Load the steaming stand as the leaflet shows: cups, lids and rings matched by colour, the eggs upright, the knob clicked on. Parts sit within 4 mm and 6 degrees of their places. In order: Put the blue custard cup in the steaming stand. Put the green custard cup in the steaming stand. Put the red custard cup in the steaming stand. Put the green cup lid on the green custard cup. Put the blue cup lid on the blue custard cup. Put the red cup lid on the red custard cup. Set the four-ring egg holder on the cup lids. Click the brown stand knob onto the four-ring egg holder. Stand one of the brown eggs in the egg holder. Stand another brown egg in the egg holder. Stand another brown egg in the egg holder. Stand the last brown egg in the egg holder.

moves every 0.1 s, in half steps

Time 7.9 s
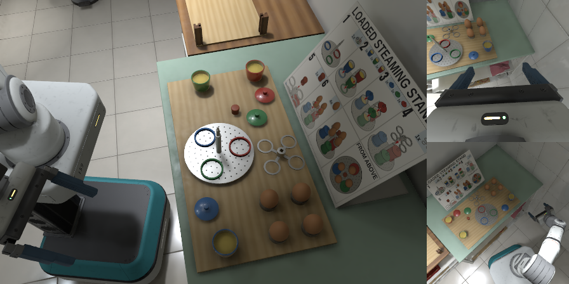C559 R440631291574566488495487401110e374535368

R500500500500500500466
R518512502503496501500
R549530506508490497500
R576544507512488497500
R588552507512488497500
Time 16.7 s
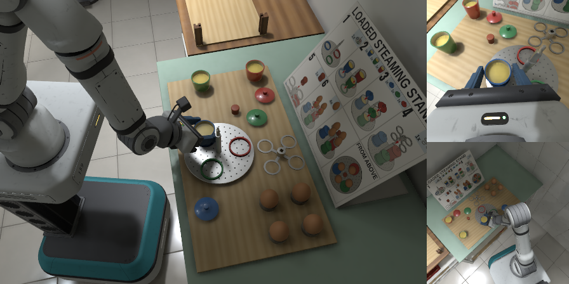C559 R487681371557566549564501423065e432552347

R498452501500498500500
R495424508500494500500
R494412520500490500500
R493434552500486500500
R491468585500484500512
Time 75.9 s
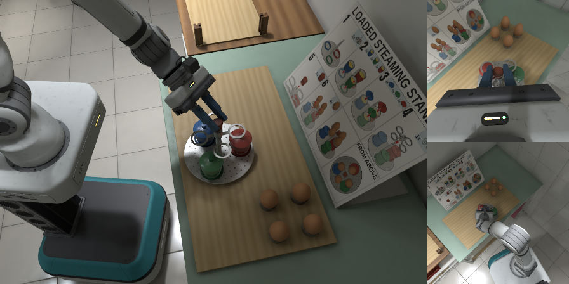C559 R496657357561566457443500418024e410541368

R500510500
R500510500
R500510500
R500510500
R500510500
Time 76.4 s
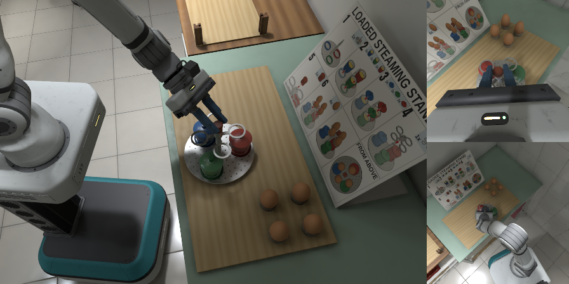C559 R496659357561566457443500418024e413542368

R500512500
R500516500
R500518500
hold
R503502501500500500500
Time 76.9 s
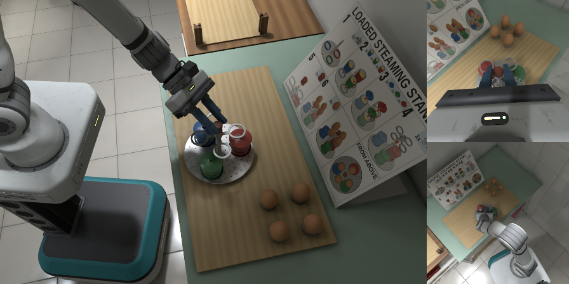C559 R496660357562565456443500418024e414542369

R503502501501500502500
hold
hold
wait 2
R501500502501498502500
R501498502504498502500
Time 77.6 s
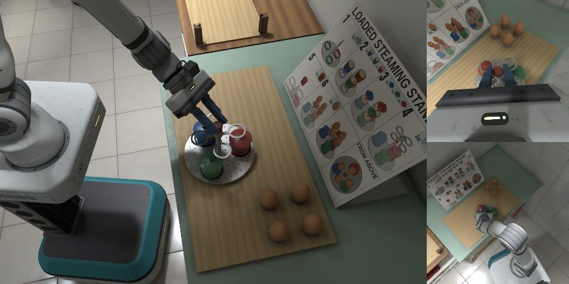C559 R496660357561566457443499418024e413542369

R501496502
hold
hold
R500500500500500500500
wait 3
R500500500500500500517
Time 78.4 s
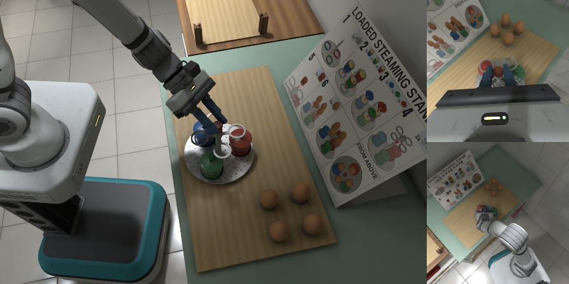C559 R496660357561567457443499418024e413541368

hold
hold
hold
hold
hold
R502474496503498501500
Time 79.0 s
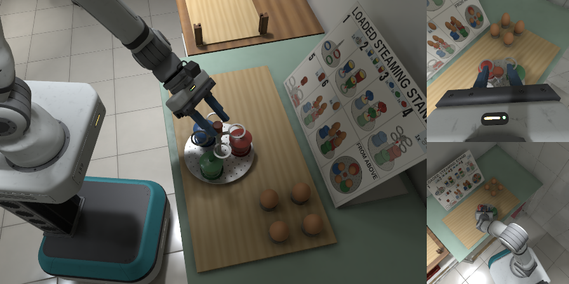C559 R496660357561567458443499418041e413541368

R508454490507494503500
R517466467510488515500
R527498449514482525500
R537518443515476523500
R533524448515472519520
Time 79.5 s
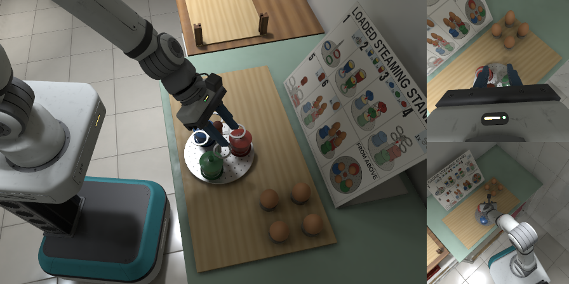C559 R502656347555580474456501410041e408539360

R525520458511472510500
R523514466508474502500
R517514472507478500500
R521514467507476496500
R530518459507470488500
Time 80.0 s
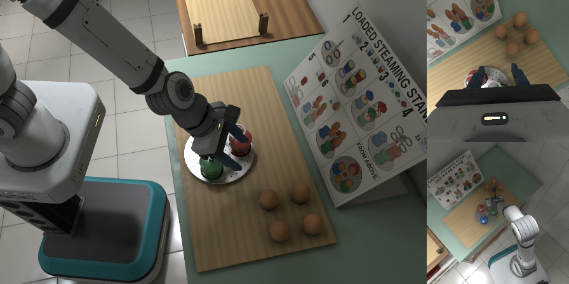C559 R508661338557582494478508403061e414542353

R533520452501468480500
R537522447497468473500
R537526447490472471500
R534530449486476471500
R526534459485484477500
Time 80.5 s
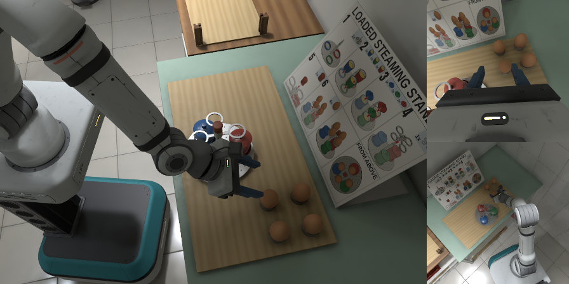C559 R518668325575566506504505400061e426549340

R517534472488490486500
R507524486493494493500
hold
hold
hold
hold
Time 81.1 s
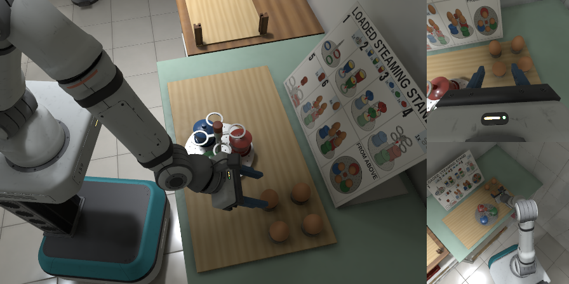C559 R519672322578563506508500400061e432554336

hold
R500500500
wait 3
R510522501
R521544499
R528556499
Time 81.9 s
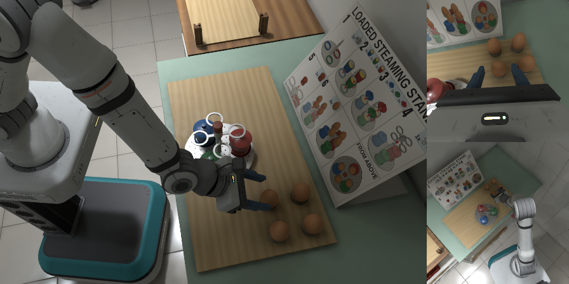C559 R522678322577563506508500400061e436557335

R527552501
R519540504
R513528501
R506512498
R500504500
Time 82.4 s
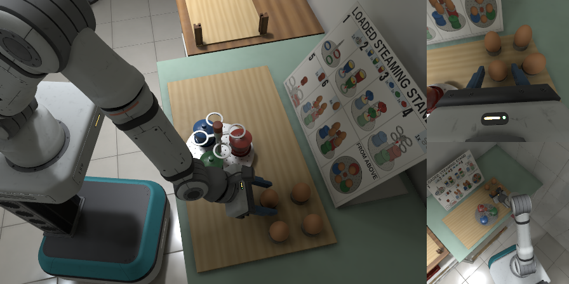C559 R526686322577563506508500400061e444564333

hold
R498500501502500499480
hold
R500500500500500500500
R500498500
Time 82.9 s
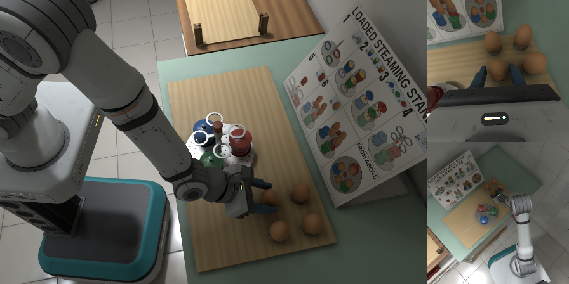C559 R526686323578563506508501400046e444564333

hold
hold
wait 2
R499476503
R497452509500498500500
R483432533500494500500
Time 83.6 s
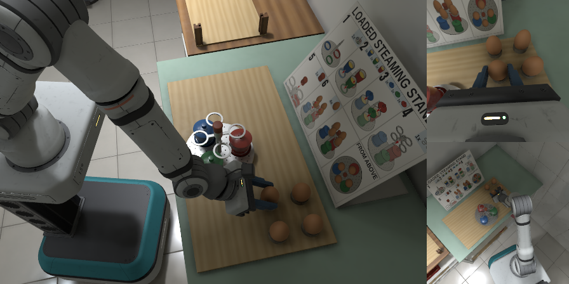C559 R526681323578563507508500400043e441561334

R471430557500492500500
R465434578500490500500
R462440587500488500500
R460446588500486500500
R458448589500486500500
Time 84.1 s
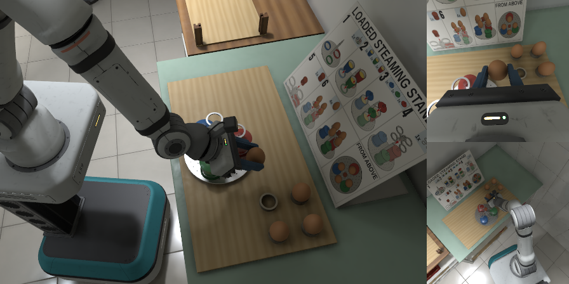C559 R516665342577563514517500402043e425548346

R458454589500488500500
R460466586501490502500
R471488565
R481506541500496500500
R492512517
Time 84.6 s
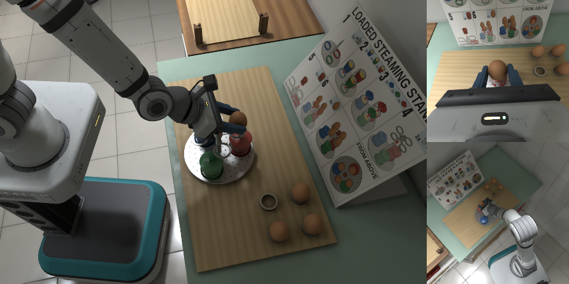C559 R508658361575563519524500403043e415542354

R496506505
hold
hold
hold
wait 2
R502508499
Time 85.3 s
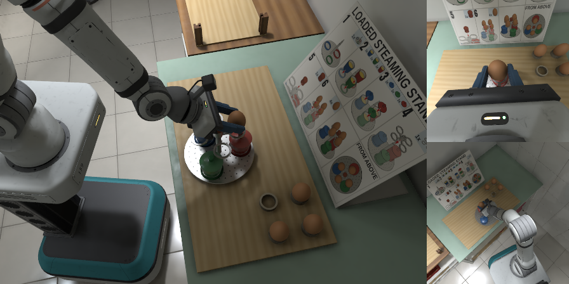C559 R507659361575563519525500403043e416542354

R503518498500502500500
R502522499
R500520500
R498516501
R500512500
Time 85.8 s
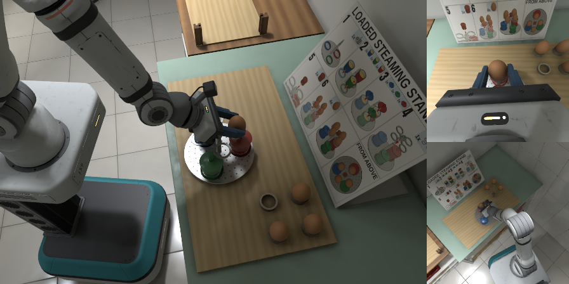C559 R507664361575563519524500403043e420544354

R500506500
hold
hold
R500500500500500500516
hold
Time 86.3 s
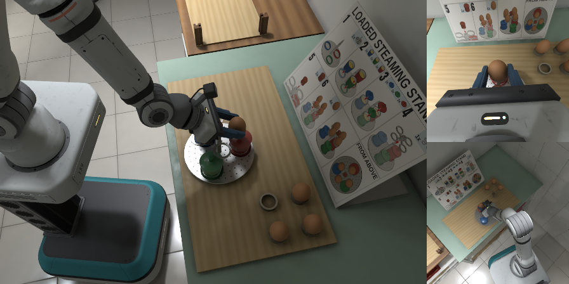C559 R507665361575563519524500403044e421545354

hold
hold
hold
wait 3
R500474500
R502444496
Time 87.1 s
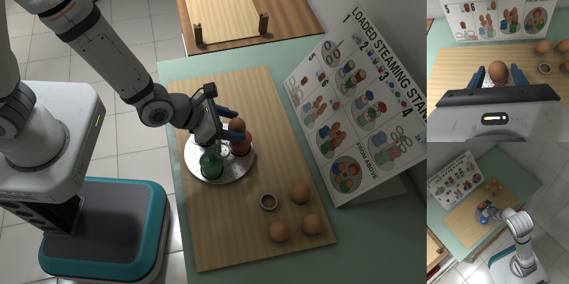C559 R508664361575563519524500403059e420544354

R512416485
R525410469
R547440443
R563482425
R571524418
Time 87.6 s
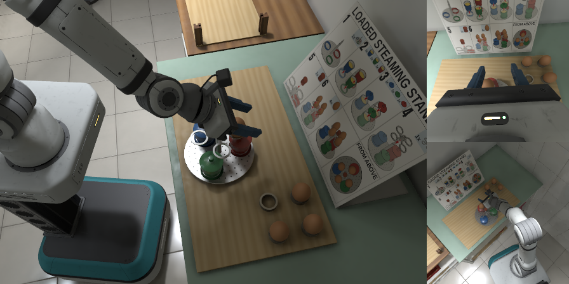C559 R516648351575563519524500403059e412541351

R568546422
R563556425
R562562426502498499500
R559566430
R553568439
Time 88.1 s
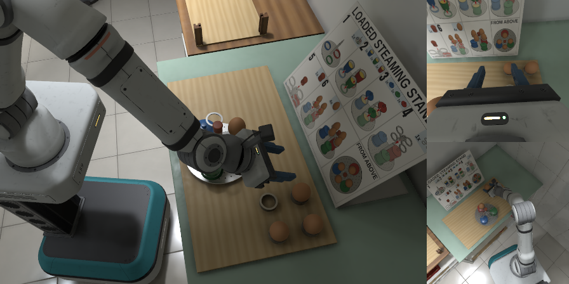C559 R534662331575563521525501403059e433554339

R536558457
R521544477
R508524490
hold
hold
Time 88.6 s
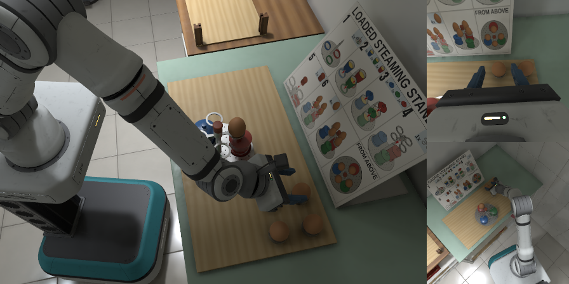C559 R539672325575563520525501403059e441562333

hold
hold
hold
hold
R508522502498500501500
R519544504
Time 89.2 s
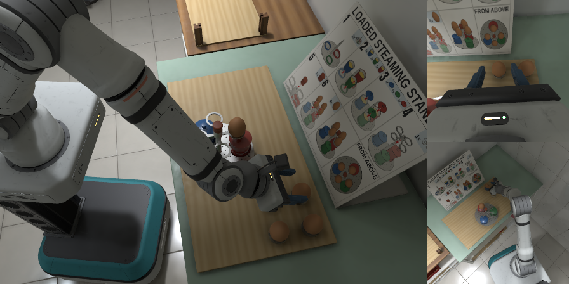C559 R540675325575563520525501403059e442563333

R528556506499500503500
R525552505
R518540505
R512528504
R507512503
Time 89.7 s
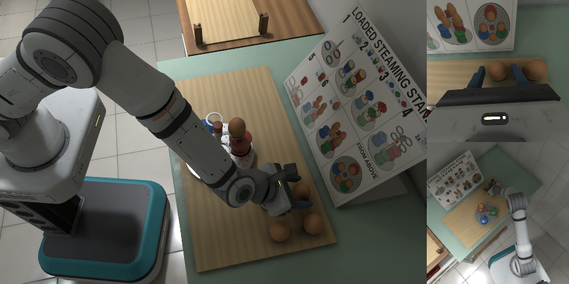C559 R546686327574564520525501403059e451572332

hold
hold
R499500498500500500482
hold
hold
hold
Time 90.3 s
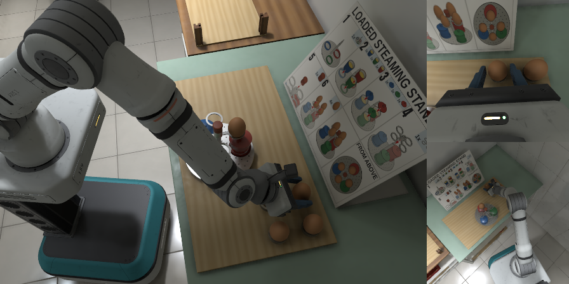C559 R545686327574564520525501403049e451572332

hold
hold
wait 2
R494478502500498500500
R484456508500492500500
R457442521500482500500
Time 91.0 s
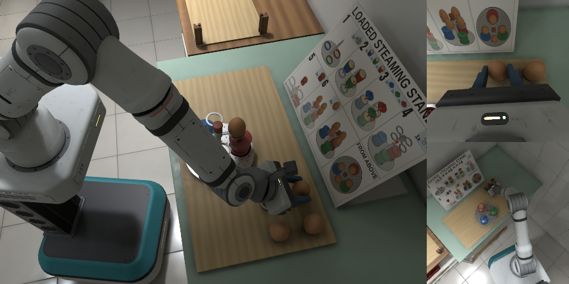C559 R544682327574564522527501404043e449569333

R431444533500472500500
R418448539502466499500
R418452539502462499500
R421454540502462499500
R423456539500462500500
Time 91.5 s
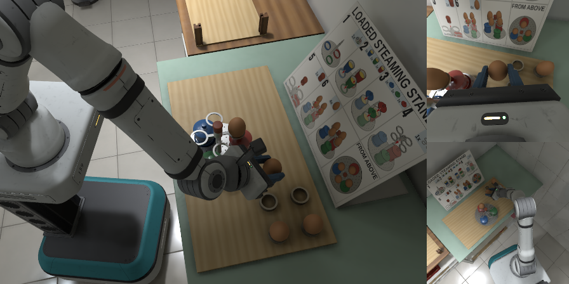C559 R525668336565563542554501416043e435557333

R418456539500462500500
R416456540502462499500
R414460540502464499500
R415468539501466502500
R433488529501476502500
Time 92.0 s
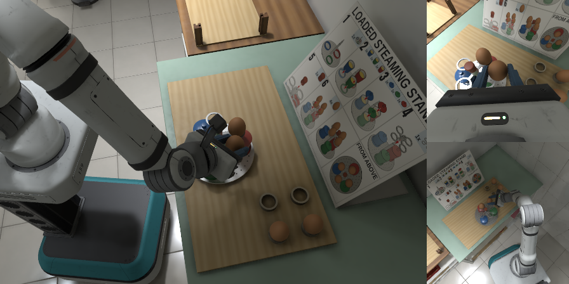C559 R503658346549563560577501437043e422548336

R457504518500486500500
R482510509500492500500
R495504503
hold
hold
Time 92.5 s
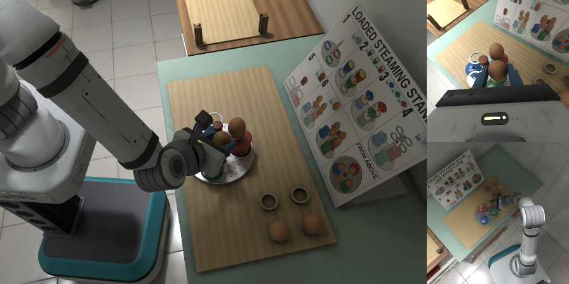C559 R497659348545563564582501442043e421547336

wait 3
R500508500499502503500
R500518500499502506500
R500524500499500506500
R500522500499500503500
R500516500
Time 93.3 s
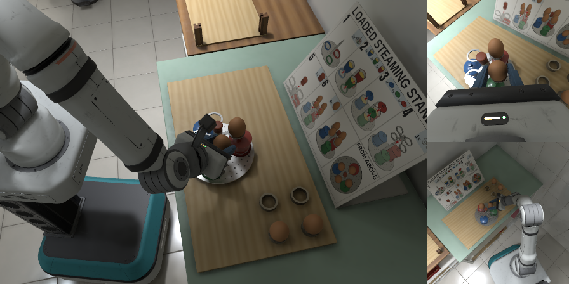C559 R497663348543565563581503442043e424549335

R498510501
R500506500
R499502498
hold
hold
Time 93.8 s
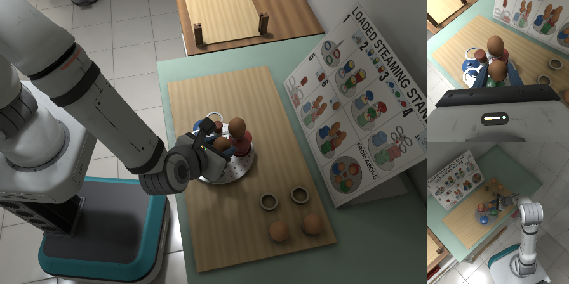C559 R497665348543565563581503441043e425550335

R500500500500500500515
hold
hold
hold
hold
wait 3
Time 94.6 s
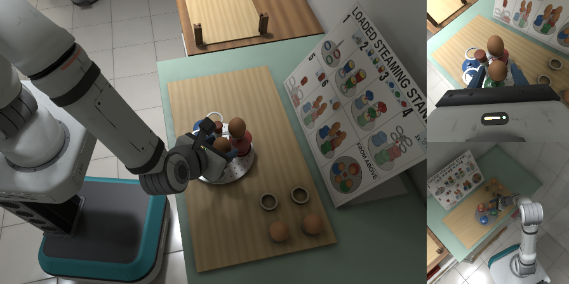C559 R497665348543565563581503441058e425550335

R500476500500502500500
R502452496500506500500
R510430482500514500500
R521424462498522501500
R536440438498526501500
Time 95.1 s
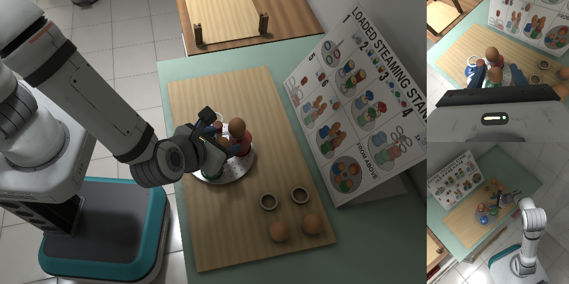C559 R500652344549565558575503434058e416544338

R546466420497530499503
R551496407500532500500
R553512406500534500500
R553522406497534499500
R551530407497534499500
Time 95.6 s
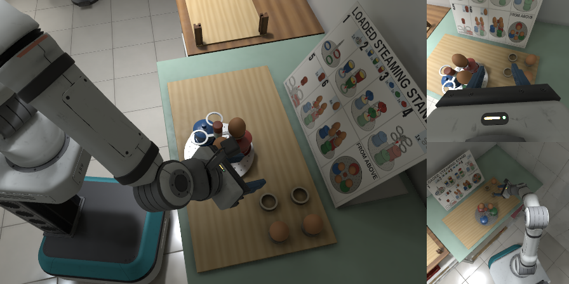C559 R513651322563566542554502416061e419547333

R547542412497534499500
R543556419498532501500
R532570436498528501500
R524576453497524499500
R513566472497518499500
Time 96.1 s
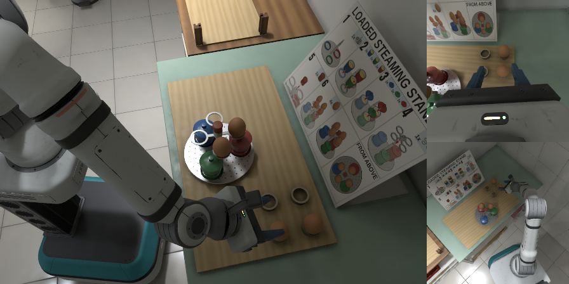C559 R523666303571567523530501405061e430557324

R505548490497512499500
R501524497
R500508500
R500500500500500500500
R498500501
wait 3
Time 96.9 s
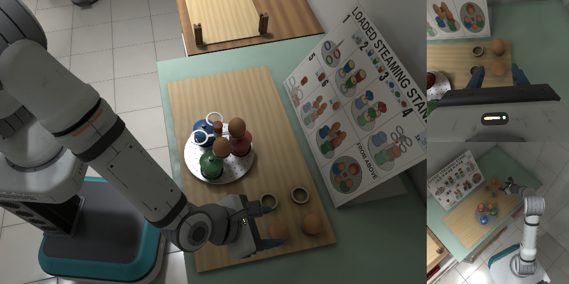C559 R524672302572567519525500403061e433560322

R510522501
R519544504
R525558505
R523552506
R518540505
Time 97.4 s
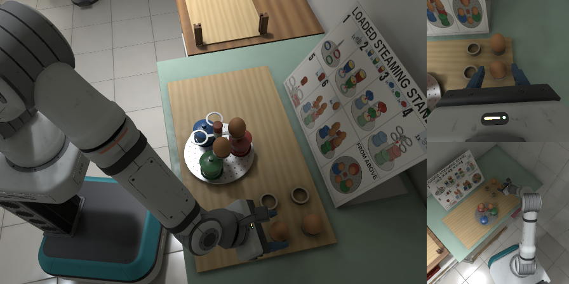C559 R528682303572567519525501403061e440567320

R511528502
hold
R500502500
hold
R500500500500500500479
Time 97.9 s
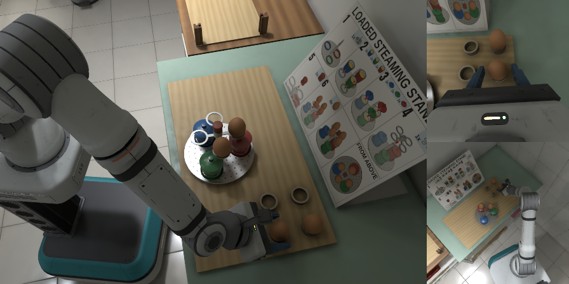C559 R529686303572567519525500403061e442569319

hold
hold
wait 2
R500500500
hold
hold
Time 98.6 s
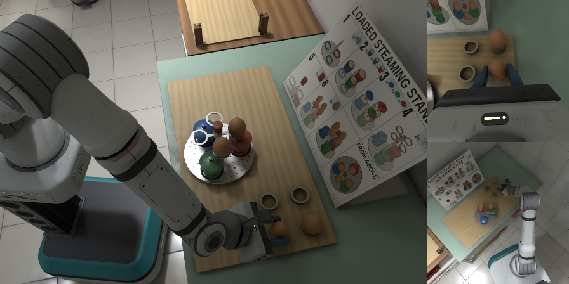C559 R530686303572567519525500403043e442569319

R496476505500498500500
R488452515500496500500
R469434540500492500500
R448434563500486500500
R439434575500482500500
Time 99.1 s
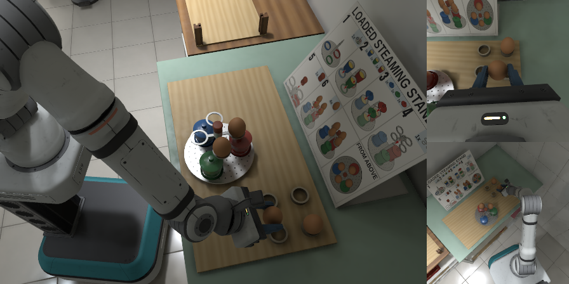C559 R523674310571567523530500405043e435560325

R438434577502480499500
R438436577500478500500
R436436578501478502500
R436434578501478502500
R436434578502478499500
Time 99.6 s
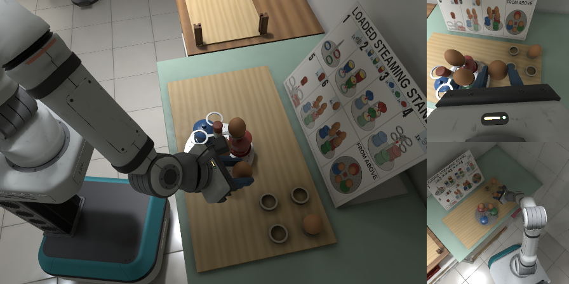C559 R507657330566567535547500412043e417545337

R436436578500476500500
R435442580501476502500
R430458584501478502500
R430482584502480499500
R442526569500482500500
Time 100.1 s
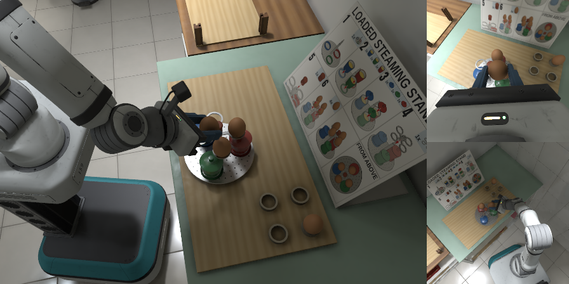C559 R489645351558567547563500422043e399537349

R461564550501484502500
R480572528501488502500
R490554511500492500500
R495526503
hold
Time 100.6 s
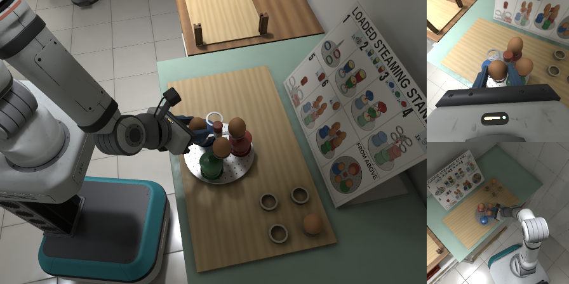C559 R483659358553567552570500428043e407540346

hold
hold
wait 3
R499510498503500501500
R501520497504502502500
R502524496
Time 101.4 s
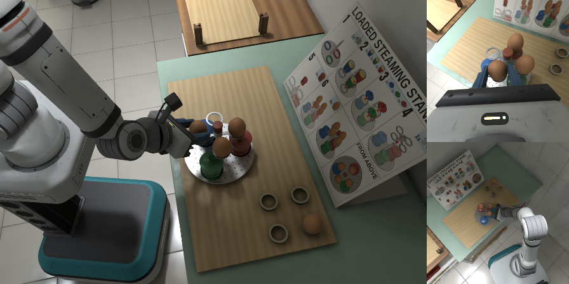C559 R484661357553566553569502428043e410541344

R500520500
R498516501
R500512500
R500508500
hold
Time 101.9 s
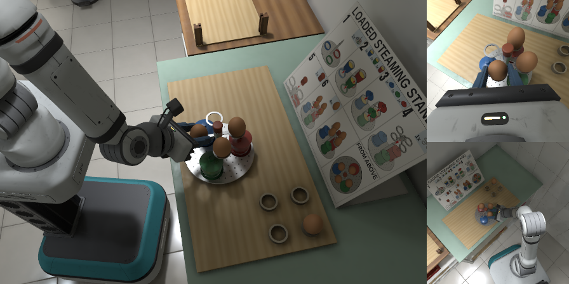C559 R484665357553566553569502428043e414543343

hold
hold
R500500500500500500512
hold
hold
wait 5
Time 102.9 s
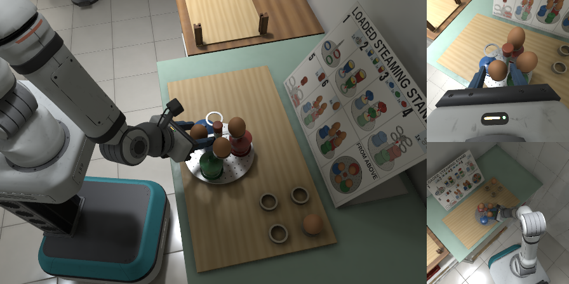C559 R484665357553566553569502428055e414543343

R501474497496502498500
R504446495492508495500
R515418486486516497500
R529410474483526499500
R549428461485532503500
